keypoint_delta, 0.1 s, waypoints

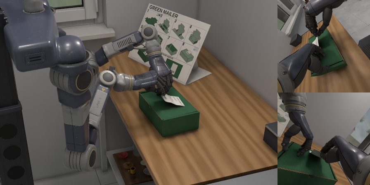R 84 822 1451, 62 75 22, 73 -66 17, 0, tips 15 41 123, 20 50 125, 5 51 124, -13 47 121, -27 49 109. L 70 877 1551, -5 100 -1, -45 -1 89, 34, tips 15 -23 124, 21 -72 126, 4 -71 125, -13 -72 122, -27 -74 109. Base. Camera 1769, 0 50 87, 100 0 0

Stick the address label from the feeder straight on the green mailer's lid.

R500499500501498500501498500t503523489i499481490m500492495r500500500l500500500 L499510503494500509505499487t498512501i500500500m500501501r500501500l500501500 B500500500
